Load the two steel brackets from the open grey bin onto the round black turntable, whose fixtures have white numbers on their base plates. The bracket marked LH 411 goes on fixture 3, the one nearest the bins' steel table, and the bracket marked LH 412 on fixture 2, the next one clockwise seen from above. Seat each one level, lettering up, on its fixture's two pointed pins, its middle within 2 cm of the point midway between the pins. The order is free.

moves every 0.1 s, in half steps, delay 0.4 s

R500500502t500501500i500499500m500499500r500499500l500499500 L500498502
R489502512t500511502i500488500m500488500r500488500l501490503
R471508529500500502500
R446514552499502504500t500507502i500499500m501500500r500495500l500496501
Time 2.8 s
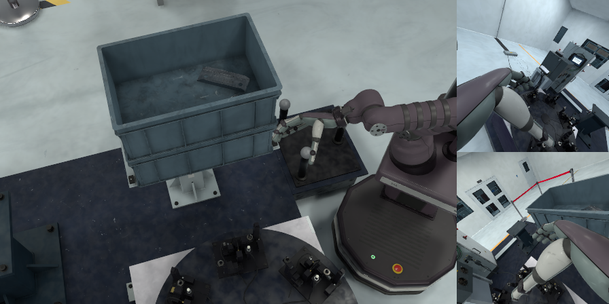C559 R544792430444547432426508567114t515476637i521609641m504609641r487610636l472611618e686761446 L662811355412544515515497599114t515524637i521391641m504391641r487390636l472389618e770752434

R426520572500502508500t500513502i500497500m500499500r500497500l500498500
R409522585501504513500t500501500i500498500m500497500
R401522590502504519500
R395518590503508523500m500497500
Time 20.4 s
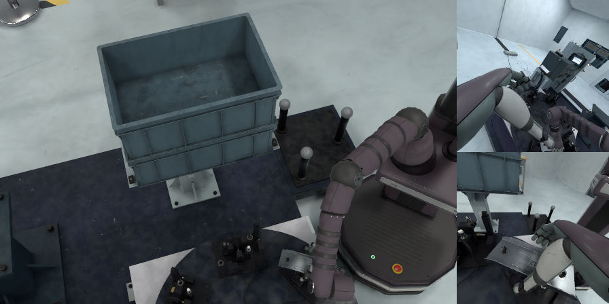C559 R565917383459590514527497596109t515481639i521605641m504604641r488605636l472608620e588821423 L662812355412544515515497599114t515524637i521391641m504391641r487390636l472389618e770752435

R473364541502502500500
R476364548504502501500
R476366554504502501500
R479370561504502501500e521410557
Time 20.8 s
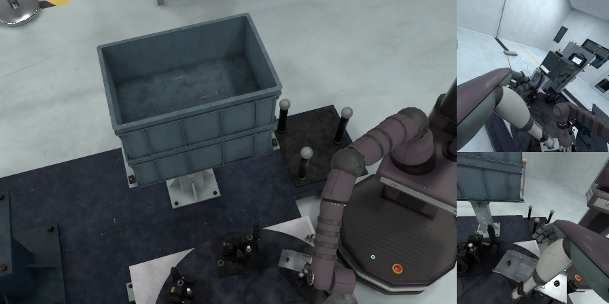C559 R562900386459590514527498596114t515476637i521609641m504610641r488610636l472610619e587810428 L662811355412544515515497599114t515524637i521391641m504391641r487390636l472389618e770752435

R480374567504502501500e526410561
R481376572504502501500
R482378578504502501500
R483380582504502499500
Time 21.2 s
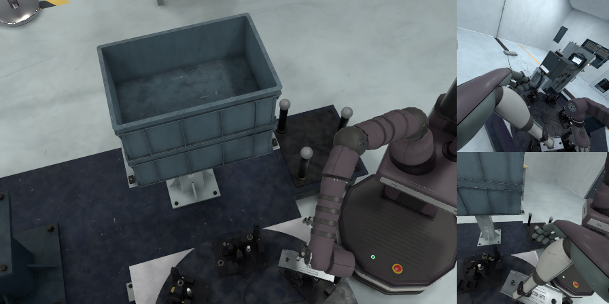C559 R558877394459590515527496596114t515475637i521609641m504610641r488610636l472610619e587795438 L662811355412544515515497599114t515524637i521391641m504391641r487390636l472389618e770752435

R486384587504500499500
R487386589504496499500
R488390596504492499500
R487392600505490497500
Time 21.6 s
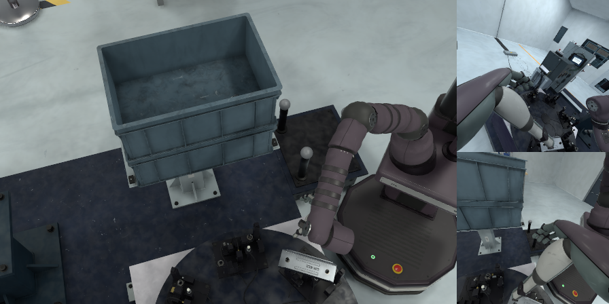C559 R554856406459589517528495596114t515475637i521609641m504610641r488610636l472610619e592779449 L662811355412544515515497599114t515524637i521391641m504391641r487390636l472389618e770752435

R487394601503486496500
R486396605501482496500
R486400607501478494500
R485402611501476494500
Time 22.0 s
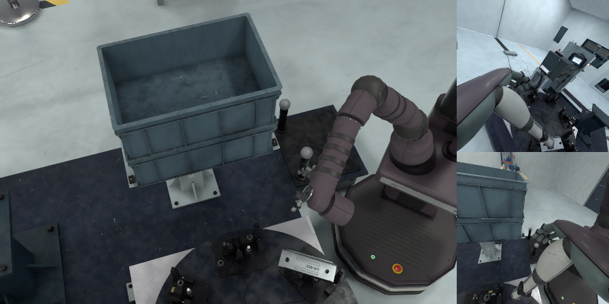C559 R552837421459590517525493597114t515475637i521609641m504610641r488610636l472610619e598767464 L662811355412544515515497599114t515524637i521391641m504391641r487390636l472389618e770752434

R480408614501476494500
R480412616501474494500
R476418622499474494500
R474424625499474494500
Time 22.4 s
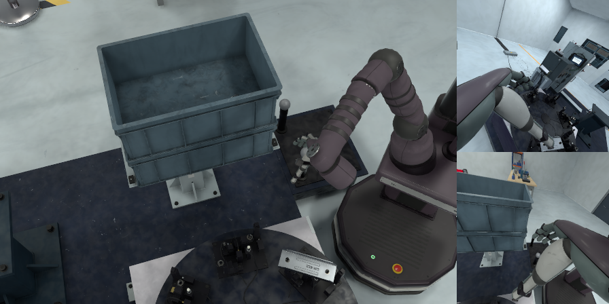C559 R549820439460591513514492599114t515475637i521609641m504610641r488610636l472610619e610757480 L662811355412544515515497599114t515524637i521391641m504391641r487390636l472389618e770752434

R467434628499474494500
R462444631499474494500
R457456634499474494500
R453466635499474496500
